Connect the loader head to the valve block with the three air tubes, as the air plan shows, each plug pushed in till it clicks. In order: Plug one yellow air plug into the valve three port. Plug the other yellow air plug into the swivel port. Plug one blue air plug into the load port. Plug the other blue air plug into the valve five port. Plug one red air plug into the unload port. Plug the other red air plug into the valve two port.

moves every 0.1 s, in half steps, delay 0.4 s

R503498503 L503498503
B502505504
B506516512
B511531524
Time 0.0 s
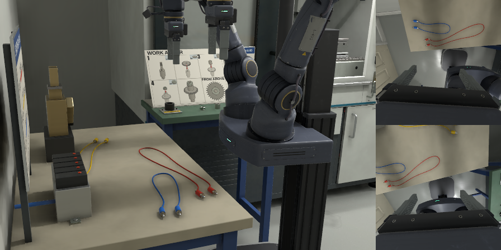C517 R487542597500600500480500598110e518484669 L520529528500600500480500598110e594481551

L501502492 B515544534
B518552539
B519553540
R502500499 B516546535
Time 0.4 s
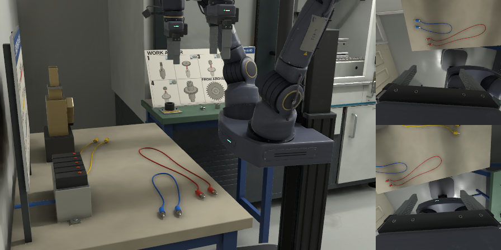C517 R487542592500600500478500598110e517484666 L522529524500600500478500597110e595481549

B512536528
B507519515
hold
hold
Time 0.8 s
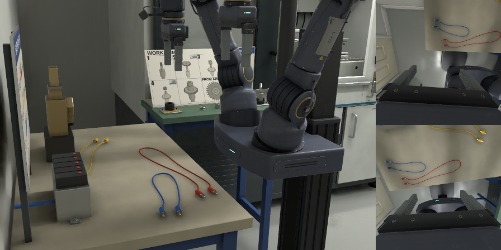C517 R489542563500600500469500595110e511484639 L529530498500600500469500595110e600481530

hold
hold
hold
hold
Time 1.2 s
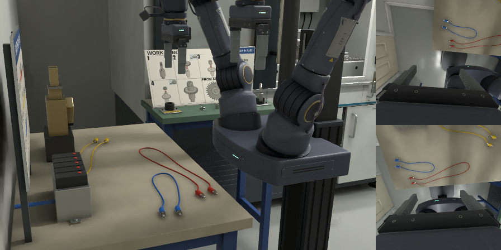C517 R490542549500600500464500593110e509484625 L534529487500600500464500593110e604481522

hold
R493506511498506501460 L496510498498498504460
R481514518498512504460 L487524490498496507460
R465524530498520507460 L478542482496494511460
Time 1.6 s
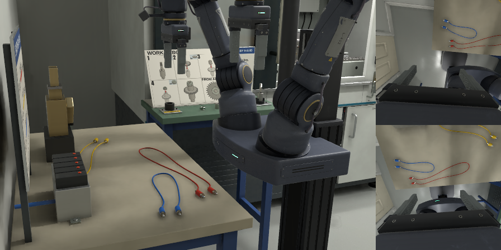C517 R490542549500600500464500593110e509484625 L534529486500600500464500593110e603481521

R453532540499524508500 L467556475494490515500
R444540548498530510460 L459570468491488520460
R439544552497534512460 L456578464489488522460
R433548557497538512460 L453584461488486523460
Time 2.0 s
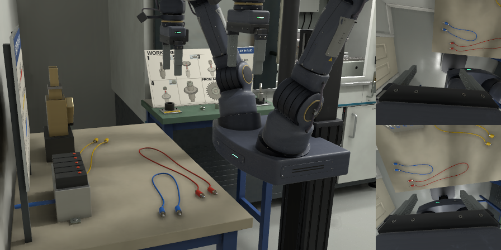C517 R488544551498600499469500595108e509484626 L532533485497600499462500593104e603481522

R434546555500538513473 L453584461488486523471
R434546555500536513500 L453582461488486523500
R434546555500536513500 L453582458486486521500
R435544557502536512500 L455580459486486521500
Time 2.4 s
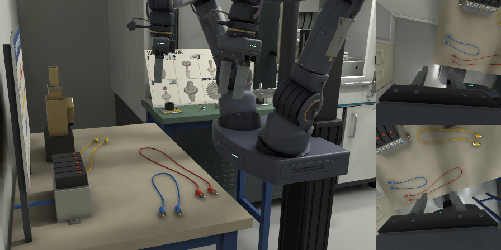C517 R475553560491600499491500600050e510483632 L524548478485599492455500589047e601481520

R435546557504536512500 L456580461486486521500
R434548558504536512500 L460574463487488518500
R435546557504536512500 L465562469488490517500
R437546558504536512500 L475544479490492513500
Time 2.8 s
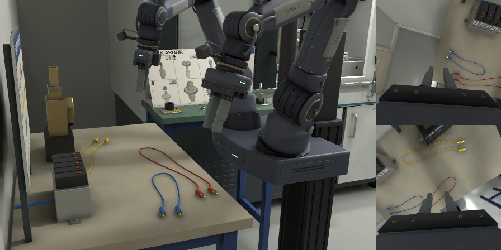C517 R461563571483599503517500598030e509483635 L514565469472594482446500584025e595481516

R435546560506538513500 L484528487493494508500
R437546558507536512500 L492512493495498504500
R437544558506536511500
R437546558508536509500
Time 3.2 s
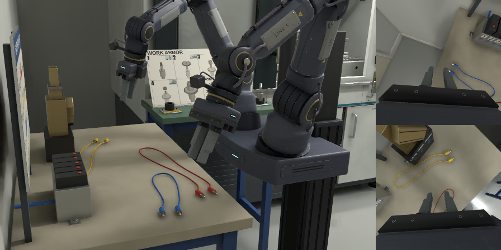C517 R448573583477597511542500591030e506485634 L506580462462588472439500580025e586482508

R437546558509538511500
R440546556510536510500e453536473
R443548556509536508500
R447552553509536508500
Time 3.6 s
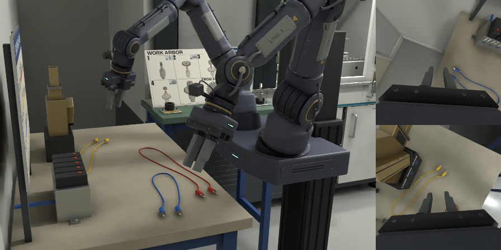C517 R434583594474594522564500576030e500488629 L504583460461587469438500579025e582483505

R454556545509536508500
R465558536511532507500
R477554526509528505500
R490544516505522503500
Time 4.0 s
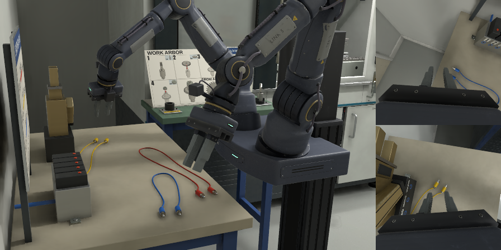C517 R421593606476591535582499557030e490495624 L504583460461587469438500579025e582483505

R498530510503514503500
R501514504
hold
hold
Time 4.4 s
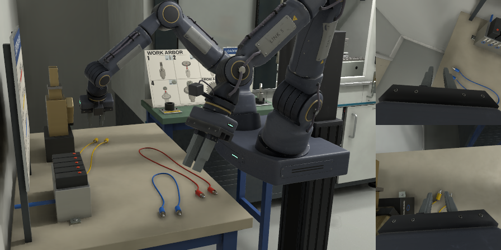C517 R414605612482587546593500537030e481505616 L504583460461587469438500579025e582483505

hold
L501498502
L503496503
R503498500
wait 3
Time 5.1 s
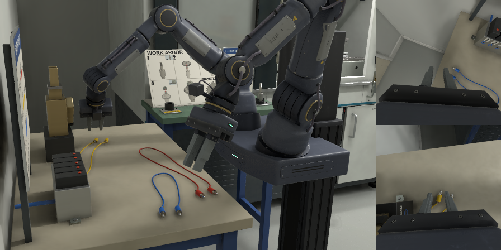C517 R414608613483587547594501534030e479508614 L504583460461587469438500579025e583483505

R502510499
R503524497
R502540496502498499500
R500546497
R502542499
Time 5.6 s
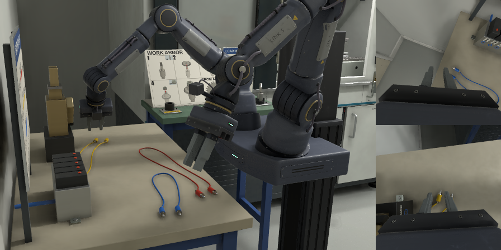C517 R414607613483587547594501534030e479508614 L504582461461587469438500579025e583483506

R501528502
hold
R501504502
hold
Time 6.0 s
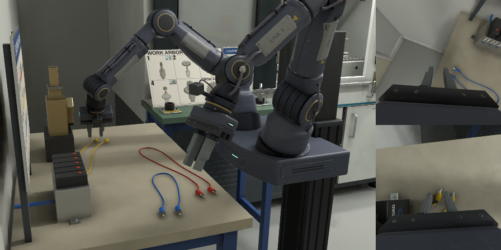C517 R414613612483587547594500534030e477512611 L504582461461587469438500579025e583483506

R501498502498500501470
R501498502
hold
hold
hold
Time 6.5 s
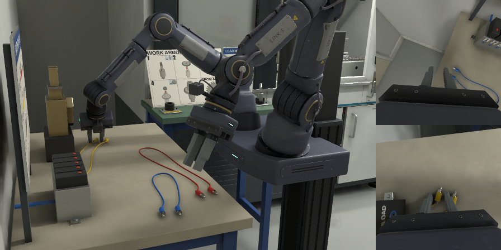C517 R414619612483586547594500534030e476514610 L504582461461587469438500579025e583483506

hold
hold
hold
R507486502500498500500
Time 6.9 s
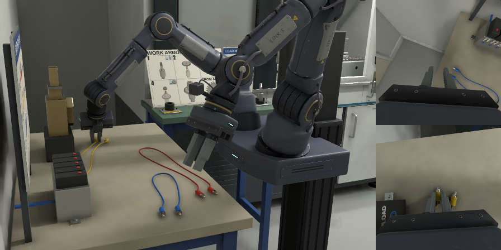C517 R414619612482587547594500534012e476514610 L504582461461587469438500579025e583483506

R511468504500494500500
R521442504500490500500
R530428496500484500500
R537428470500476500500e545444518
R541444439502468499500e542456505
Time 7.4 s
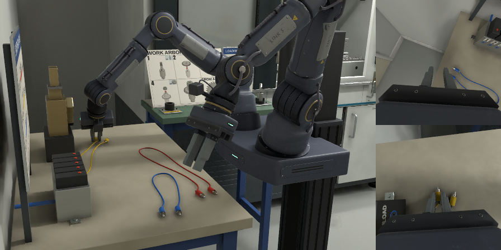C517 R415617612482587547594500535012e476513611 L504582461461587469438500579025e583483506

R541466413502462499500e534472485
R538486400500462500500e525486470
R537496396500462500500e518494465
R537500393500462500500
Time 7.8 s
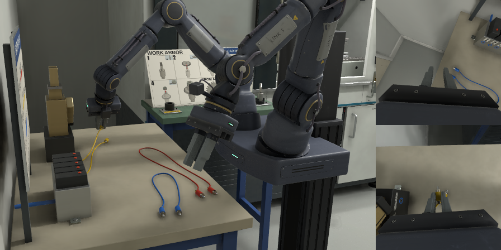C517 R421604608476587543588501548012e484503615 L504582461461587469438500579025e583483506

R536500394500462500500
R536498394500462500500
R536496392498462501500
R537498393497462500500
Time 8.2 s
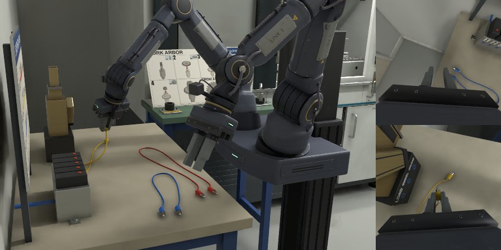C517 R428601590466586537574500568012e490498610 L504582460461587469438500579025e583483505

R537498396499462498500
R537498396500462500500
R539498392500462500500e508518463
R539498395498462501500e505520465
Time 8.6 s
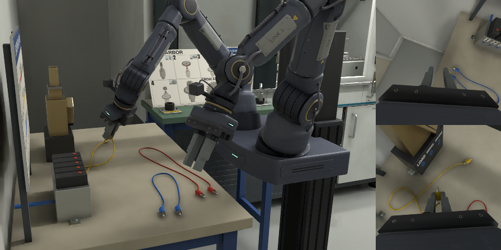C517 R436601565456586525550500587012e494499601 L504582461461587469438500579025e583483505

R539496395498462501500
R539498392500460500500
R537498393500462500500
R537500393499462498500
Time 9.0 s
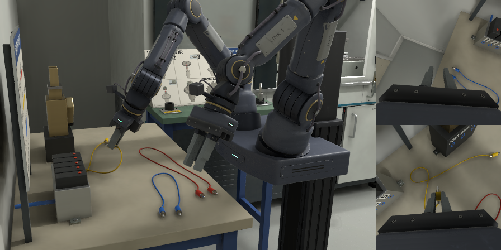C517 R444601543452587513525500597012e497501593 L504582460461587469438500579025e583483505

R525506400497462500500
R510516407498462501500
R489528422498464501500
R471534441498470501500
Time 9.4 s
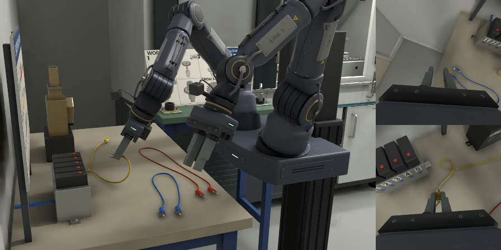C517 R451601523450587501501499600012e499506585 L504582460461587469438500579025e583483506

R467530468498480501500
R473522483500486500500
R488510494
hold
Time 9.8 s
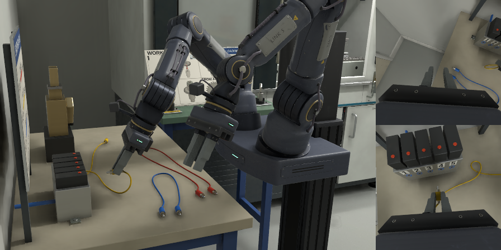C517 R454604503451587488475499597012e498515577 L504582460461587469438500579025e583483506

hold
hold
R500498503
hold
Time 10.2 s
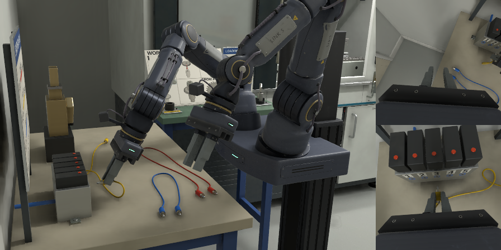C517 R448609498453587482464500593012e494521575 L504582460461587469438500579025e583483506

R500498503
R498498504
R493500501
R485500497498500501500
R478500495
R474498493
R477496493
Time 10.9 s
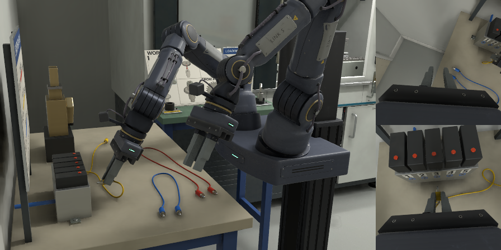C517 R448609498453587483464500593012e494521576 L504582460461587469438500579025e583483506

R482498494
R485496497
R486498498
R483498498
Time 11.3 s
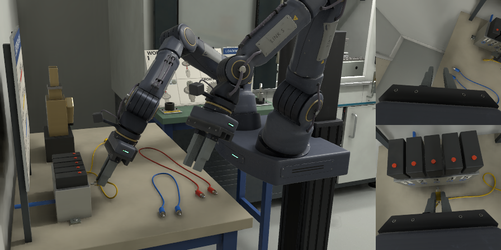C517 R444609497453586482464500593012e492524575 L504582460461587469438500579025e583483506

R482498497
R479498496
R479498496
R482498497
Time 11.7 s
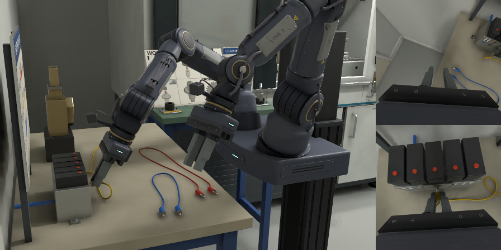C517 R441609495453587482464500593012e491527574 L504582461461587469438500579025e583483506

hold
hold
R490498500
R497496503
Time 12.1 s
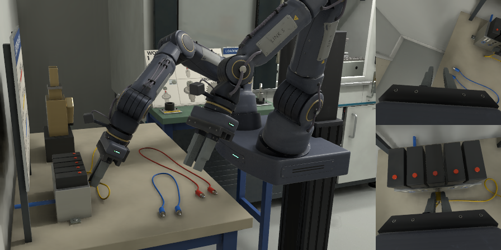C517 R440609495454587483464500593012e491529574 L504582461461587469438500579025e583483505

R501496504
R504494505e497496505
Re495498504
hold
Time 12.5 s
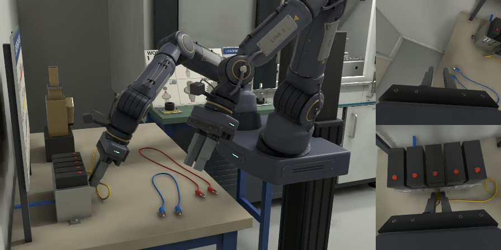C517 R440609495454587483464500593012e491529574 L504582461461587469438500579025e583483505

hold
hold
R503498503
hold
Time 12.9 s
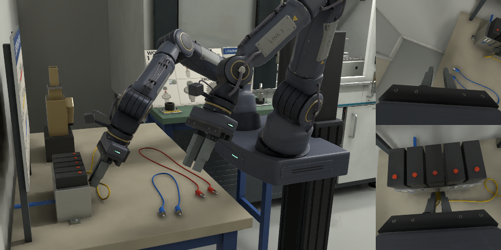C517 R440609495453586482464500593012e490528575 L504583460461587469438500579025e583483506

R503498503500500500500
hold
R501498502
hold
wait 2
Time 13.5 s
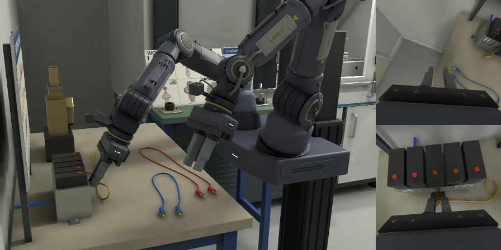C517 R440609495453586482464500593012e490528574 L504582460461587469438500579025e583483506

R503498503498500501514
R503498503498500501513
hold
hold
R500498503500500500505
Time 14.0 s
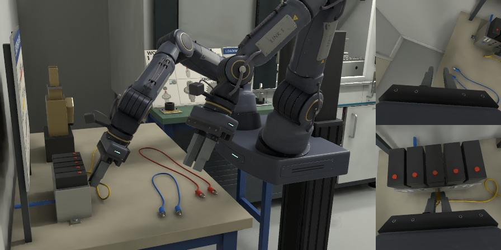C517 R440609495453586482464500593012e490528574 L504582460461587469438500579025e583483506

R504488505 L504498499500496500500
R513474507 L509498495500492500500
R523452512 L515496490500486500500
R530436522502502499500 L523496487500478500500
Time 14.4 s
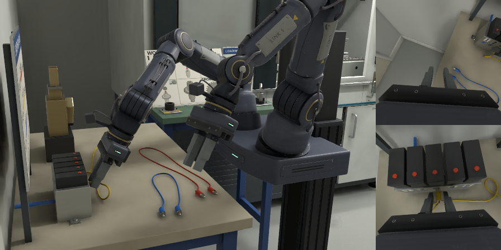C517 R440609495453586482464500593025e490528574 L504582460461587469438500579025e583483505

R523434545500512500500 L528496480500470500500
R511450571500526500500 L531498478498466501500
R496472588500534500500 L529498479498466501500
R485490594502538499500 L526496482500470500500
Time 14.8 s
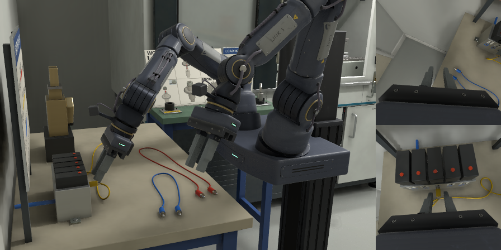C517 R443603496453586482464500593027e492523576 L506582459463587466433500574025e583482506

R481500597502538499500e496474534 L522496485500476500500
R479502596500538500500e495478532 L515498490500484500500
R481502595500538500500e497478531 L510498497500492500500
R483500593500540500500e498480527
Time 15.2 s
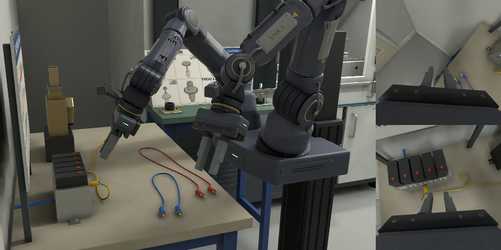C517 R444594511450586490481500598027e495511583 L512582454472586459417500556025e583482506

R482502596500540500500
R482502596500538500500
R484502595502538499500
R484500595500540500500
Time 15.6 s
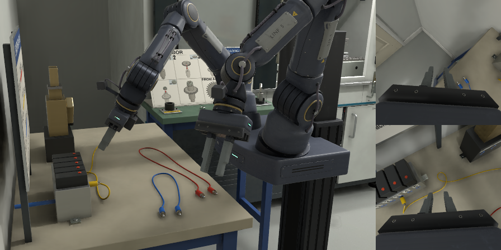C517 R440595530450586504509500600027e494505590 L515582452476587456412500548025e583482507

R484500595500538500500
R482500596500538500500
R484502595500538500500
R484502595500540500500e487496531
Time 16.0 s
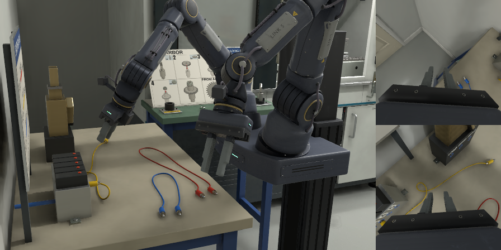C517 R436595549453586518536500593027e494502596 L515582452476587456412500548025e583482507

R485502594500538500500
R485502594500538500500
R485500594500538500500
R485500594500540500500
